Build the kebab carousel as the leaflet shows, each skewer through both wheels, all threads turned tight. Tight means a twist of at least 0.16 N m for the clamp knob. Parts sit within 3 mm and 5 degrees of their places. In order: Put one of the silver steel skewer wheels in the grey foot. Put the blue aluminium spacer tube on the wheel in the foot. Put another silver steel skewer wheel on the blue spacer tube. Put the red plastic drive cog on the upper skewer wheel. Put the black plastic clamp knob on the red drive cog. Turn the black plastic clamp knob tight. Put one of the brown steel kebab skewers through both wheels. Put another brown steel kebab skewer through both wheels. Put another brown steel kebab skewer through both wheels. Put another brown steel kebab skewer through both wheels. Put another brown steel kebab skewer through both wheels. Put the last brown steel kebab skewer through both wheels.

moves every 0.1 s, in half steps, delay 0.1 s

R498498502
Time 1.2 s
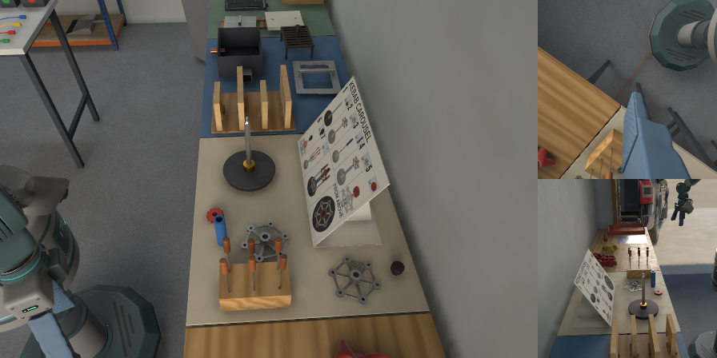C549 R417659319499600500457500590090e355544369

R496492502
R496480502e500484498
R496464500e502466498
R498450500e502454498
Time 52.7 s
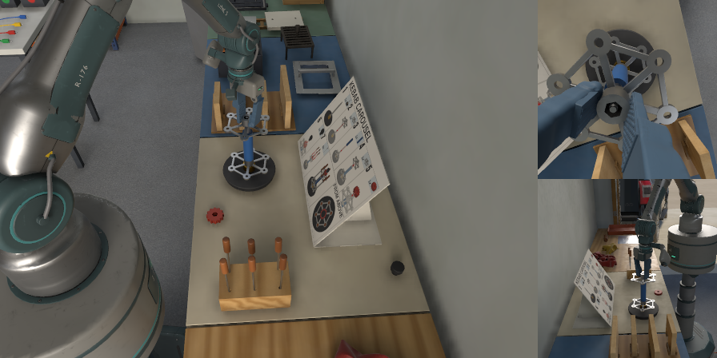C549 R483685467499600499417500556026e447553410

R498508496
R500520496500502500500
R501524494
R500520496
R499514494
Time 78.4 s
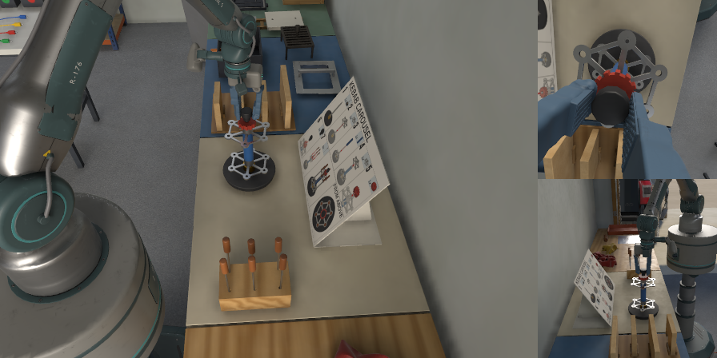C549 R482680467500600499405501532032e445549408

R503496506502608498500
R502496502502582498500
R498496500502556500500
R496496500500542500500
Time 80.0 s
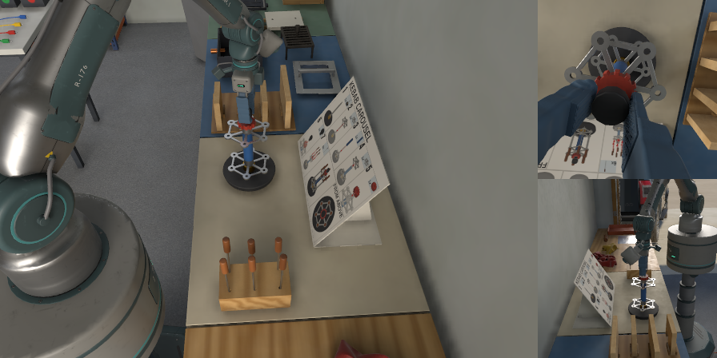C549 R487680469501600499535501594032e448552409

R505498492502608500500
R503498494502582500500
R498496496502556498500
R496496498502542498500
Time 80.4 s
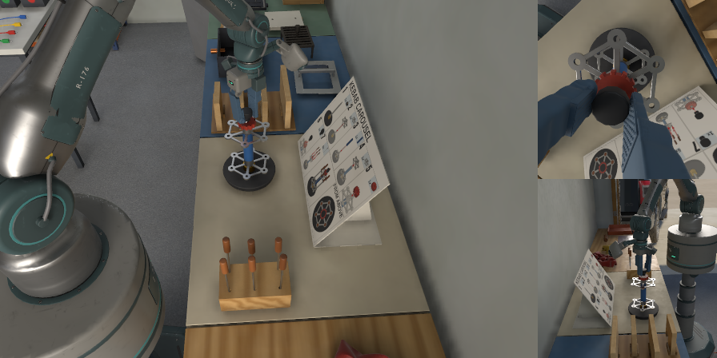C549 R489680467500600499581500558032e449552408

R496496498502538498500
R498496498502538498500
R498496498502544498500
R497496494502568498500
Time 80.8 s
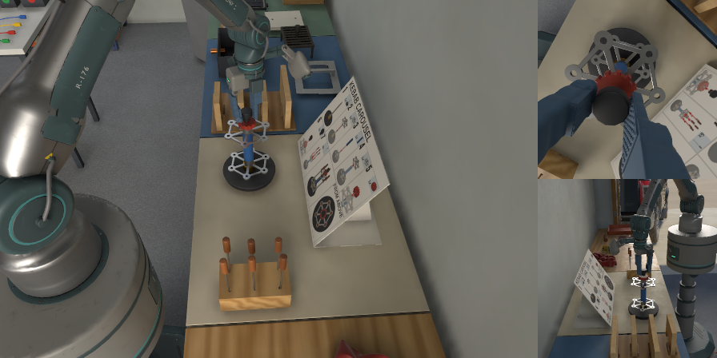C549 R490680466500600499594500534032e449552408

R497496492502590498500
R495496491502588498500
R495496493502570498500
R496496498500540498500
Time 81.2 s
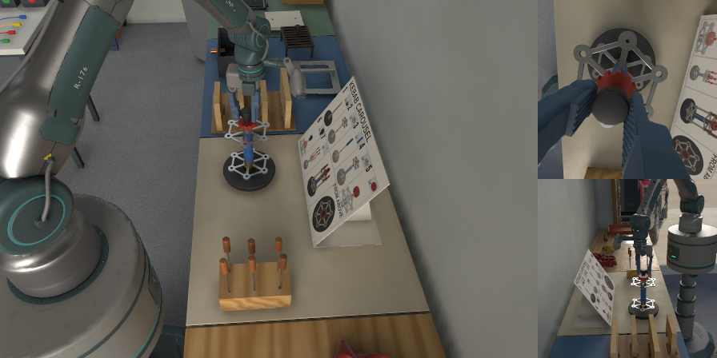C549 R489680464500600500597500477032e449550406

R496496502500516498500
hold
R498496504
R498496504500500498511
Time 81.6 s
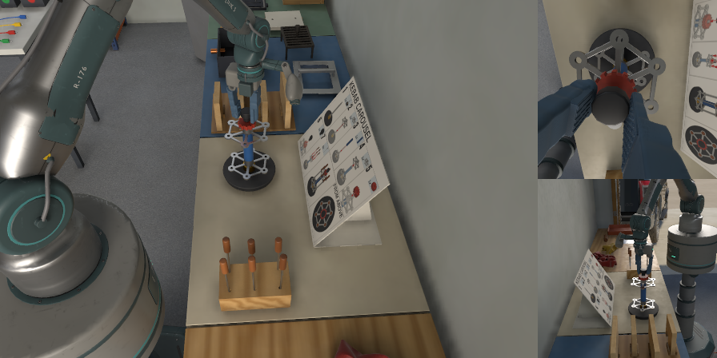C549 R489680463500600500596500471032e449550406

R500496504
R504496504500496498500
R504496504502476498500
R503496506500450498500
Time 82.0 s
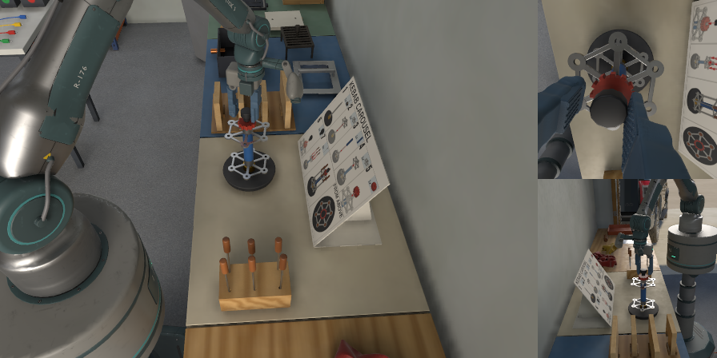C549 R490680465501600500597499478043e449551407

R501498508500420498500
R499498514500400500500
R495498516500390500500
R491496515500386498500
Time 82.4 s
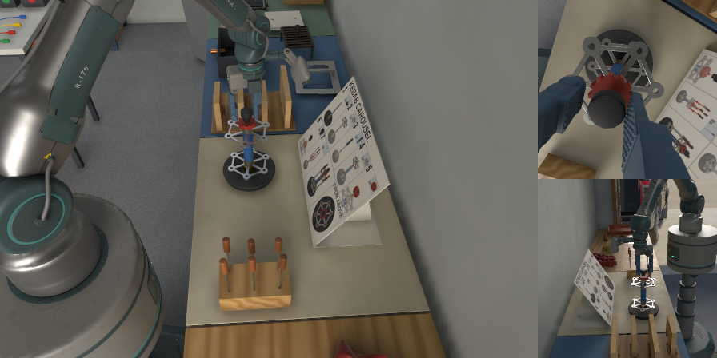C549 R490680468501600500590499543043e449552408

R487496511500386498500
R485496509498388500500
R484496505498388500500
R482498502500388500500
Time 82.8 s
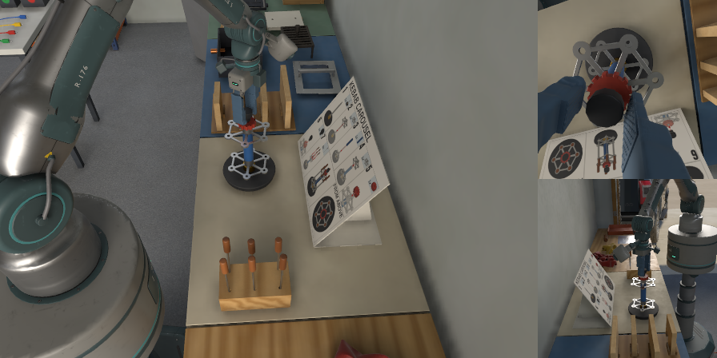C549 R487680470501600499530500595043e447552410

R480498498500388500500
R478496494500388500500
R481496490500388500500
R483496486498388500500
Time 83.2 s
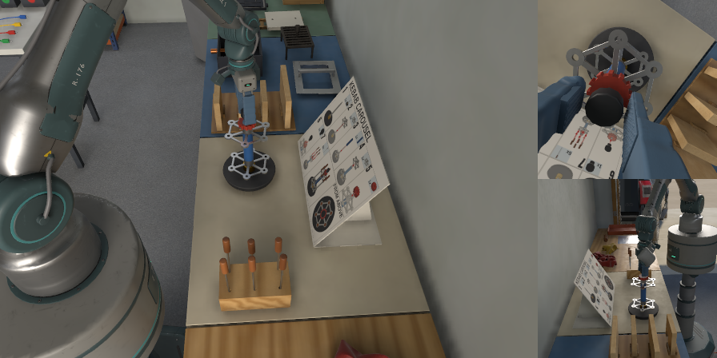C549 R483680470502600500452500587043e445551409

R486498483498388500500
R489498483498388500500
R492498481498388500500
R496496480498386500500
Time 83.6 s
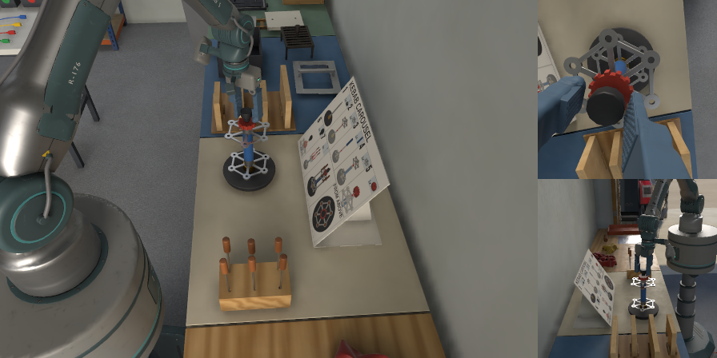C549 R481680467502600500403502525043e444549408

R498496478498386500500
R502498478498388500500
R508498479498388500500
R512498481498388500500
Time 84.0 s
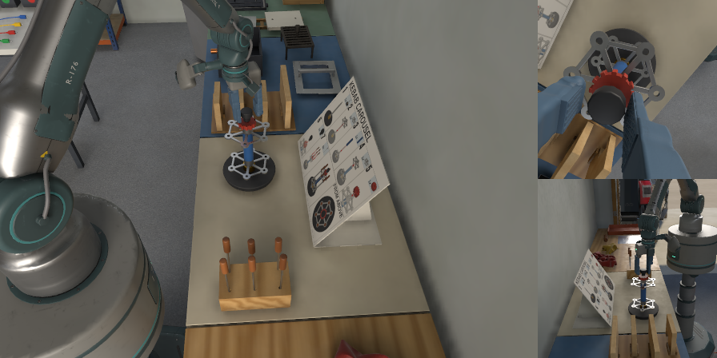C549 R481680463501600501416502446043e445547406

R513496485498388500500
R513496487496388500500
R515496491498388498500
R516498495498388498500
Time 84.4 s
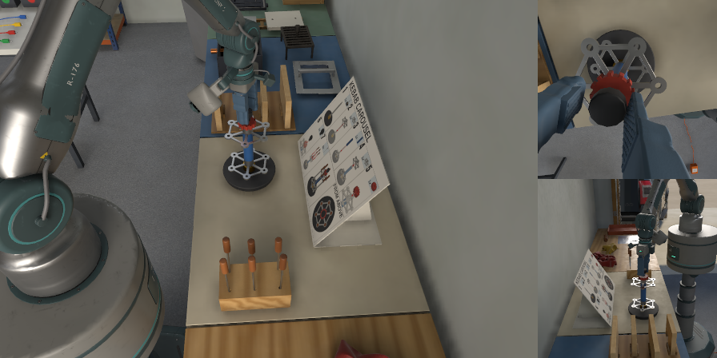C549 R485680461501600500482500402043e447547405

R518498498498388498500
R518496502498390498500
R512496505498408500500
R505498507498430500500
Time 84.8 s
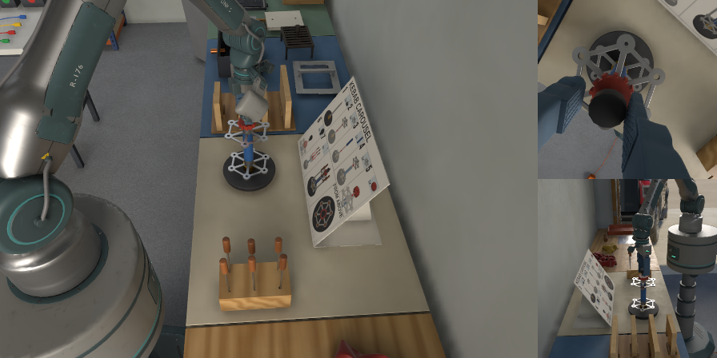C549 R488680462501600500554500416043e448549405

R500498504500462498500
R500496502502486498500
R498496500
hold
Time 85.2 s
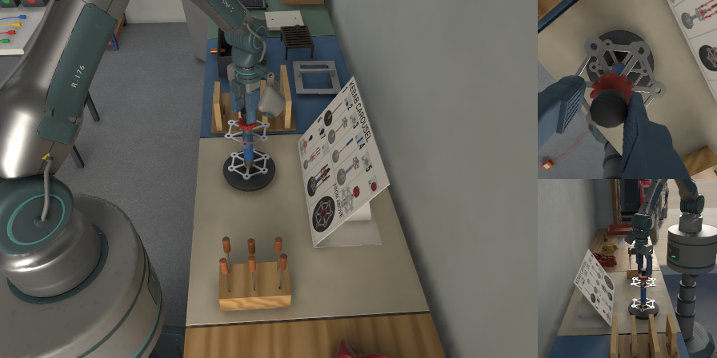C549 R488680462501600500569499427043e448549406

R498496500500502500460
R498496500500502500460
R498496500500502500460
R498496500502502500467
R498496500502500500500
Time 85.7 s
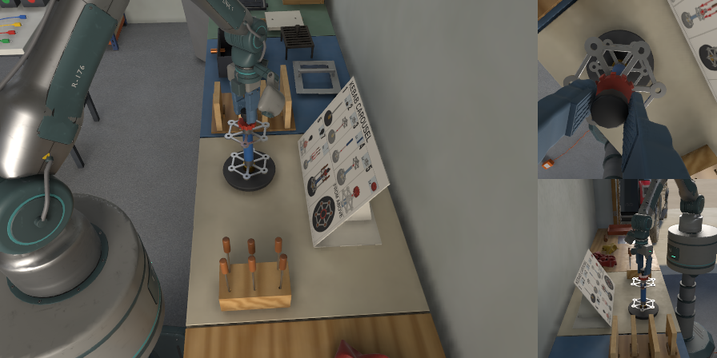C549 R488680462501600499568499427032e448549406

hold
R498496498502504500500
R496496496502526500500
R492496495502554500500
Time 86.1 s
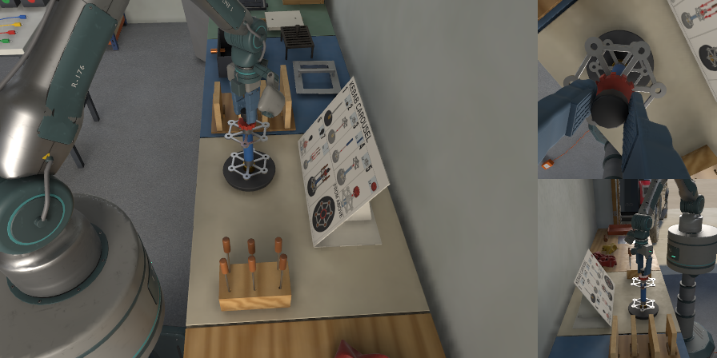C549 R488680462501600500567499425032e448549406

R489496493502582500500
R484496495504602500500
R482496496504612502500
R482496500504614502500
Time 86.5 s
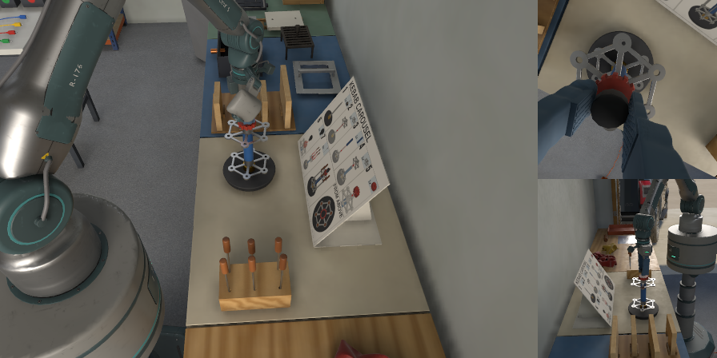C549 R486680461502600499511499401032e447548405

R484496503504614502500
R483496507506614503500
R485496509506614501500
R489496513506614501500
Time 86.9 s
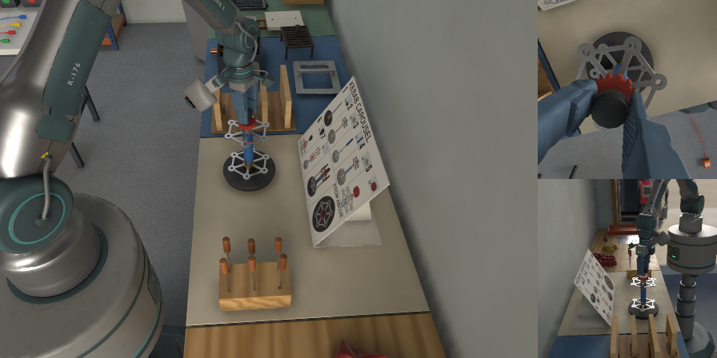C549 R483680462501600498435499424032e445548406

R491496513506614499500
R495496516506614499500
R499496516506614499500
R501496516504614498500
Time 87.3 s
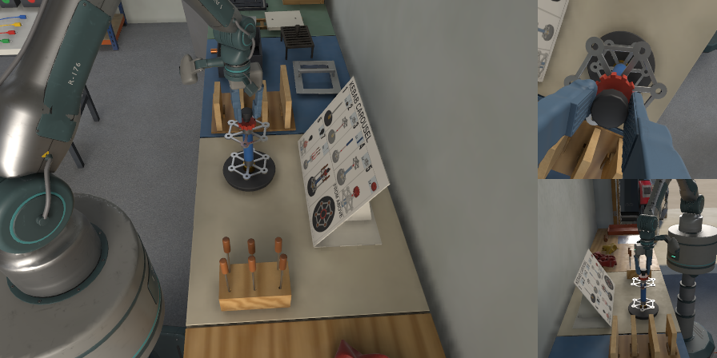C549 R482680465500600499400500497032e445549408

R505496514504612498500
R507496513504612498500
R511496511504612498500
R513496509502614498500
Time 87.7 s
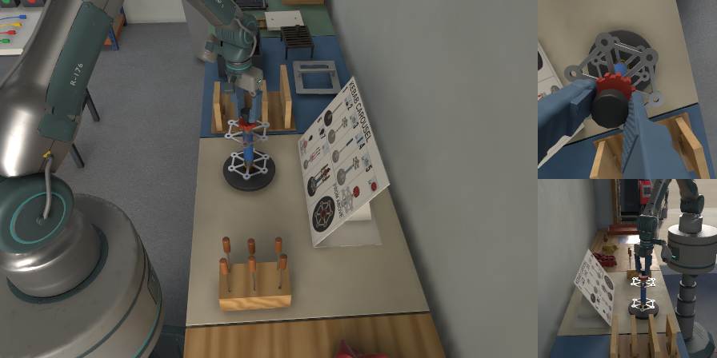C549 R483680468500600499430501571032e446551409

R513496507502614498500
R516496503504614498500
R516496499502614498500
R516496495502614498500
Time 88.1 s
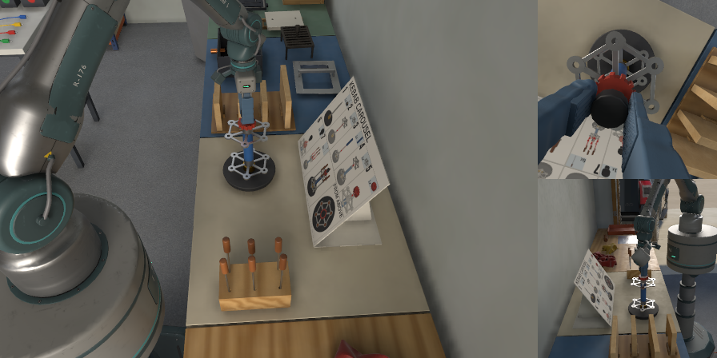C549 R486680469500600499505501600032e447552409

R515496493502612498500
R513496491502612498500
R511496487502614498500
R509496485502614498500
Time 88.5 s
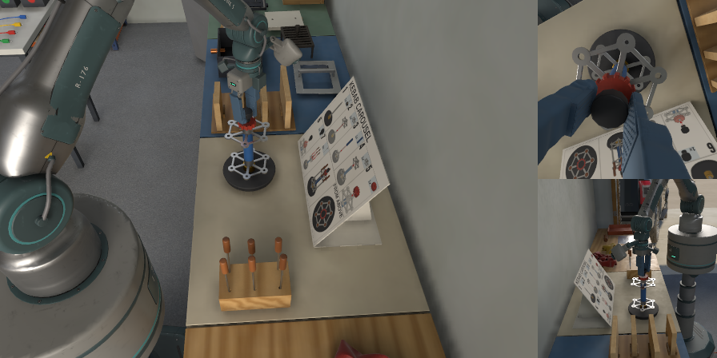C549 R489680468500600499576501565032e449552408

R505496484502614496500
R501496484502610496500
R499496486502594498500
R499496490500570498500
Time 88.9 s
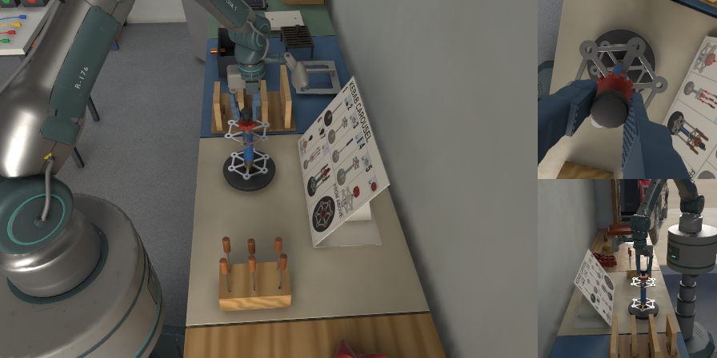C549 R490680465500600500600500491032e449551407

R499496494500540498500
hold
hold
hold
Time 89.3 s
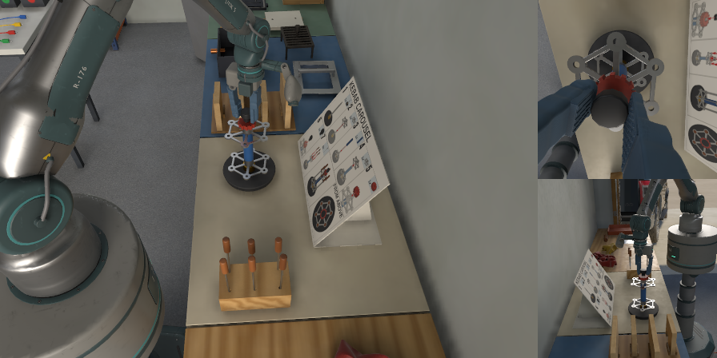C549 R489680464500600500594500467032e449551406

R502496496500500498511
R505496492500496498500
R507496495500474498500
R504498500500448498500
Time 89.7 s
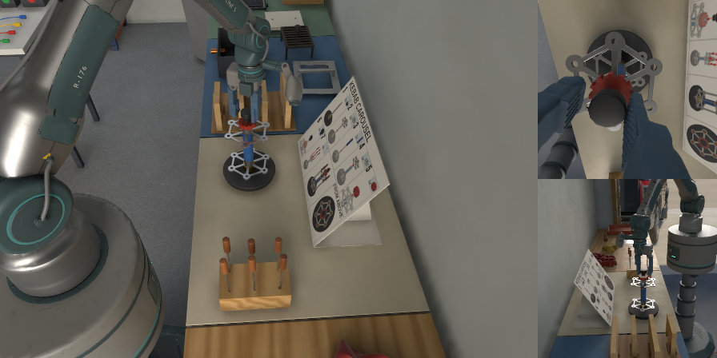C549 R490680464501600500596499473043e449550406

R501498508500420498500
R499498514498400500500
R495498516498388500500
R491498513500386500500
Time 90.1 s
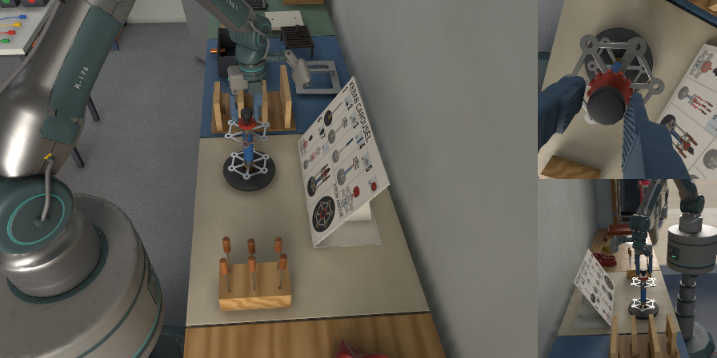C549 R490680467501600499592500539043e450552408

R487496511500388498500
R485496509500388498500
R481496506500388500500
R482498502500388500500
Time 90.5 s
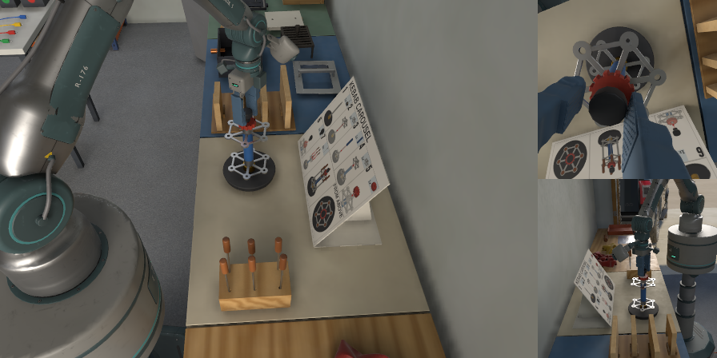C549 R487680469501600500534500594043e448552409

R480498498500388500500
R480496496500388500500
R481496492498388500500
R483496488498388500500
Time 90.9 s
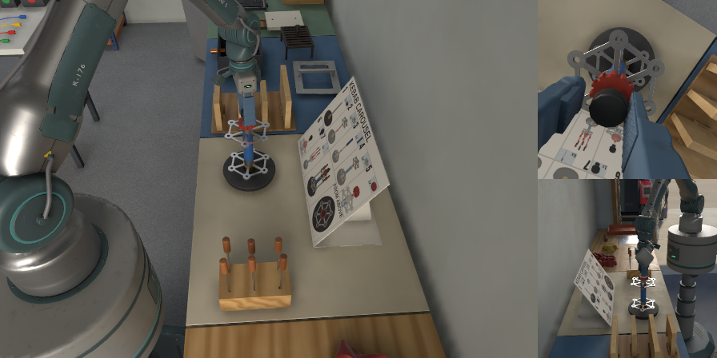C549 R484680469501600500455501589043e446551409

R485498485498388500500
R487498483500388500500
R492498479498386500500
R496496478498386500500
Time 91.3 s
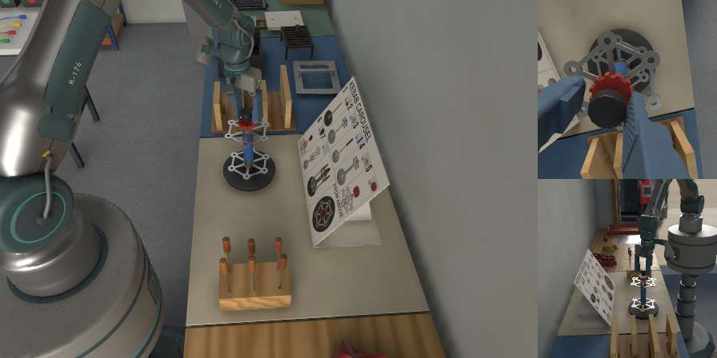C549 R481680466502600500404502528043e445549408

R498496478498388500500
R502498478498388500500
R506498478498388500500
R510498481498388500500
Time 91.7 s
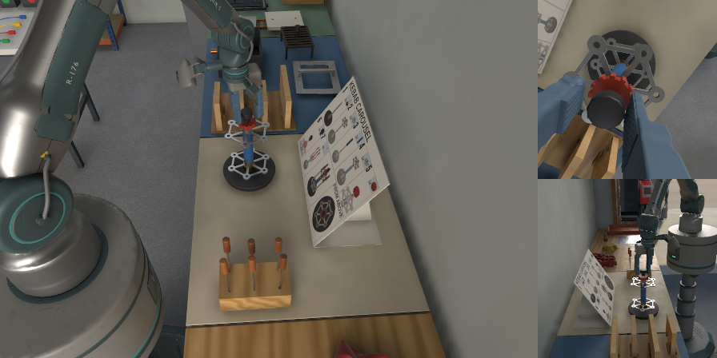C549 R482681462501600501414501450043e445547406

R511496485498388500500
R513496487498388500500
R517496491498388498500
R519498494498388498500
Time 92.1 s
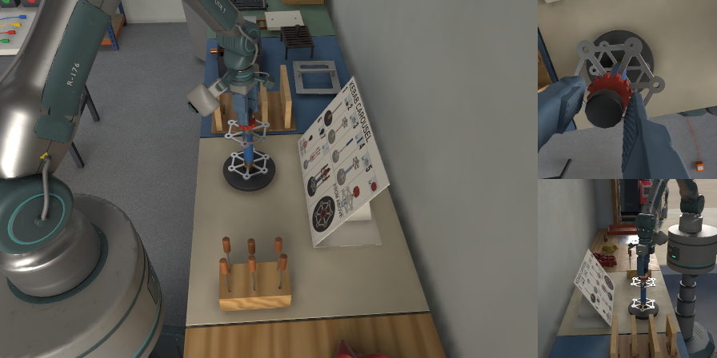C549 R485680460501600501477501403043e447547404

R516496497498386498500
R516496501498390498500
R512498505498408498500
R505498507498432500500
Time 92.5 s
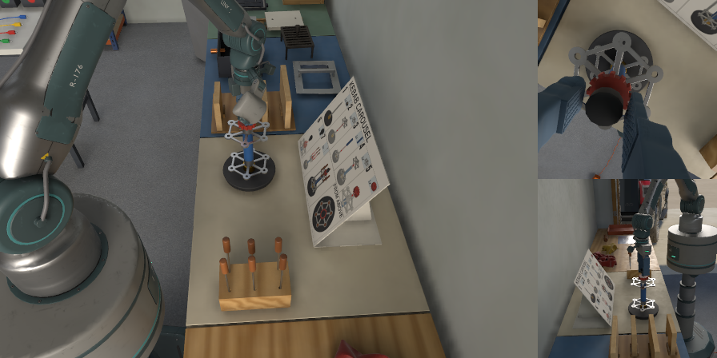C549 R488680461501600500551500414043e448548405

R502498504500462500500
hold
hold
R498496496500500498500
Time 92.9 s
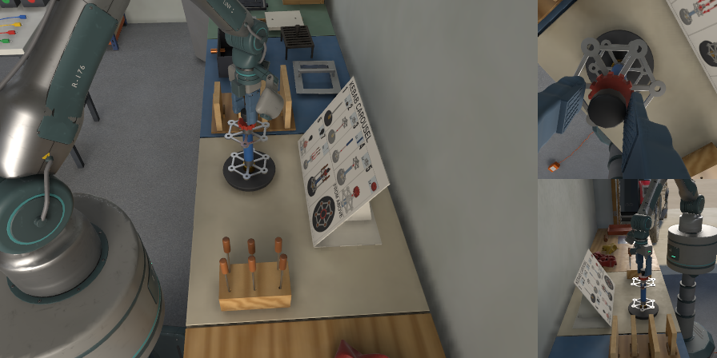C549 R489680462501600500565500424043e449549405

hold
R498496498500500500500
hold
hold
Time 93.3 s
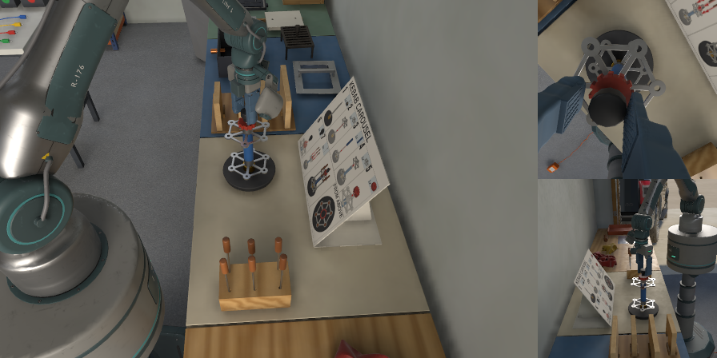C549 R489680462501600500565499424043e449549405

R498498496500500500460
R498498496500500500460
R498498496500500500460
R500496498
R500496496500500500467
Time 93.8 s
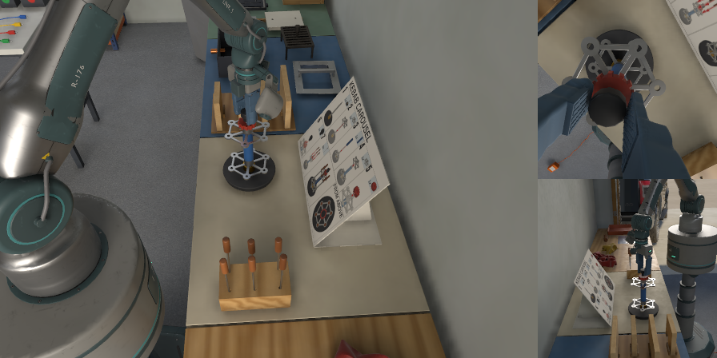C549 R488681462501600500565499424032e448549406

hold
hold
hold
R503496494502504500500
R499496492502526500500
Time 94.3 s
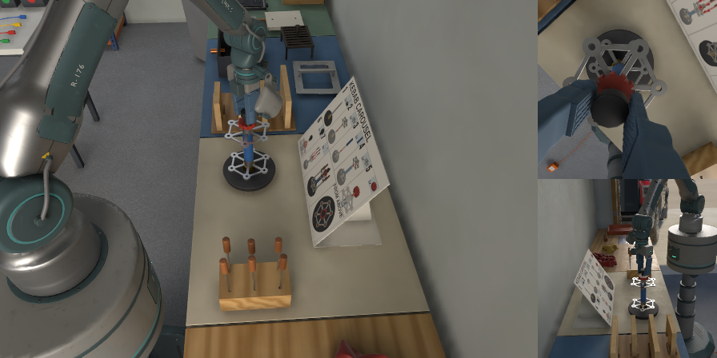C549 R488681462501600499565499424032e448549406

R497496490502552500500
R493496489502580500500
R489496491504602502500
R487496493504612502500
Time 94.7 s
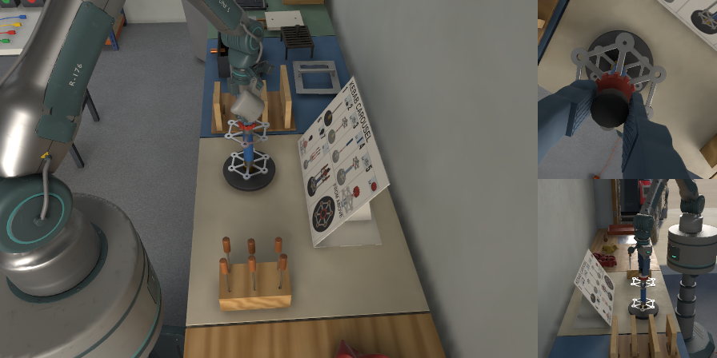C549 R486681461502600499518499402032e447548405

R486496497504614502500
R486496499504614500500
R488496501504610500500
R492496501504586500500
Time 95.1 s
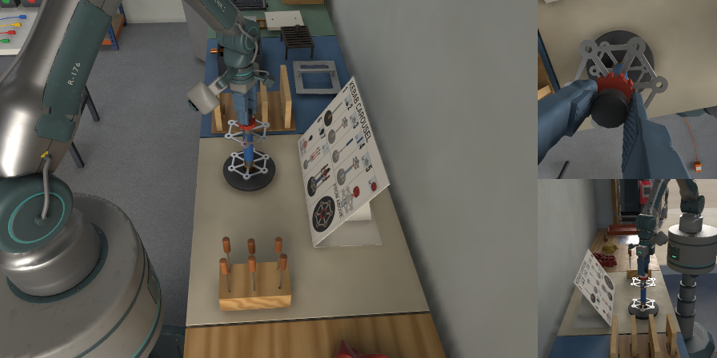C549 R483681462501600499442499419032e446548406

R496496500504558500500
R498496498504542498500
R498494498502540498500
R500496498502540498500
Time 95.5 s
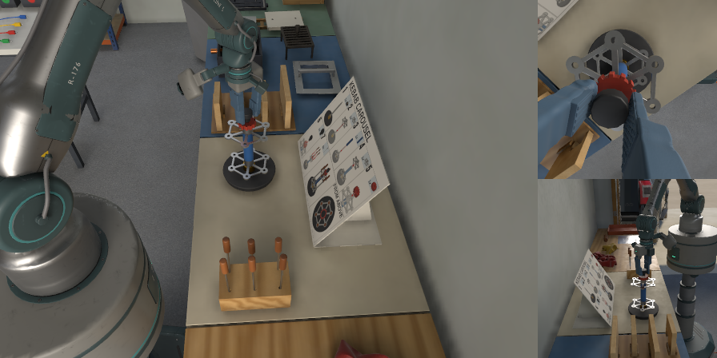C549 R482681463500600499417500444032e446548406

R500494498502538498500
R500496498502538496500
R500496498502540496500
R500496498502540496500
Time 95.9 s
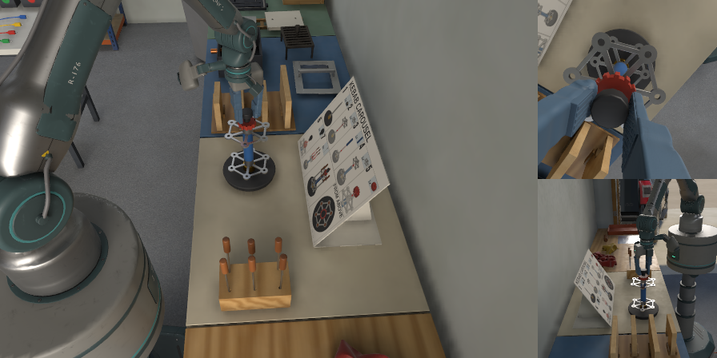C549 R482681464500600500405500468032e446548407

R500494498500540498500
R500494498500540498500
R500494498500544498500
R502496502500568496500
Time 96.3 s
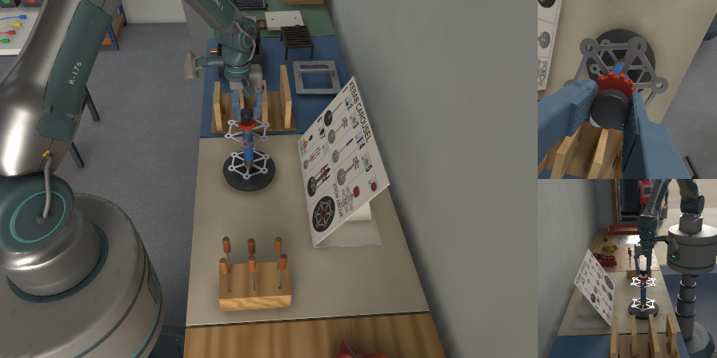C549 R482681465500600500400500496032e446549407

R503496506500596496500
R507494507502612498500
R510494505502616498500
R512494503500616498500
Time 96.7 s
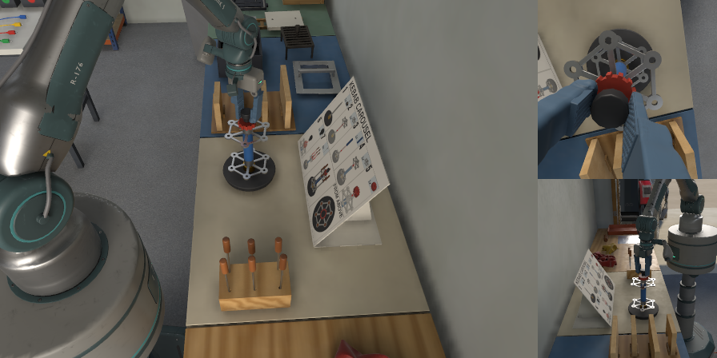C549 R483681468499600500424499564032e446550408

R514494501500614498500
R516494499500614498500
R516494495498614498500
R517494493498614498500
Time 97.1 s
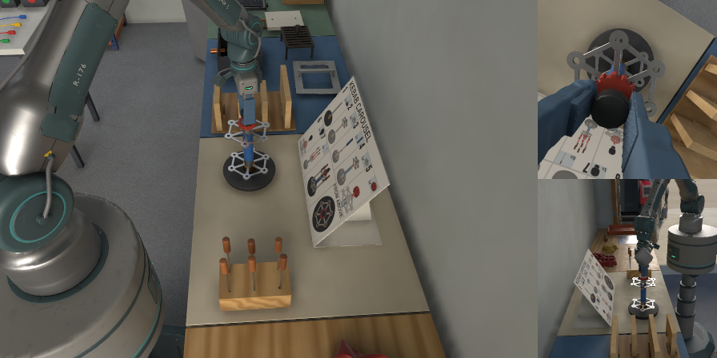C549 R486681469500600501495499600032e447551409

R517494489498614498500
R515494487498614500500
R514494483500614500500
R512494481500614500500
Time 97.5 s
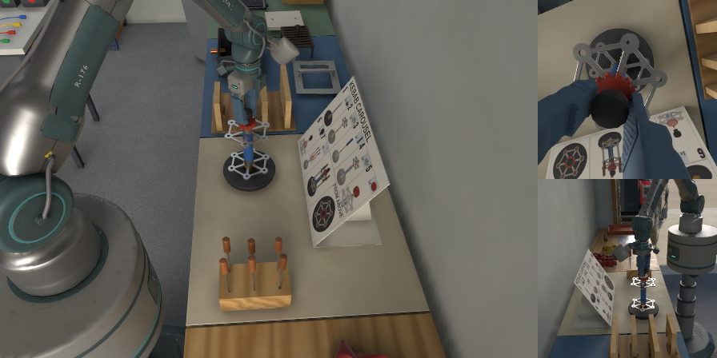C549 R489681468501600501570498572032e449552408

R508494481498612502500
R506494478498612502500
R504494478500610502500
R500494480500594504500
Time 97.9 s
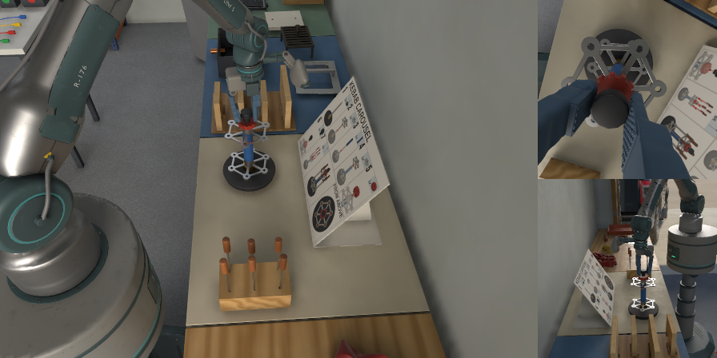C549 R490681465502600501600498500032e449551407

R499494484500570504500
R499494488500540504500
R501494492
hold
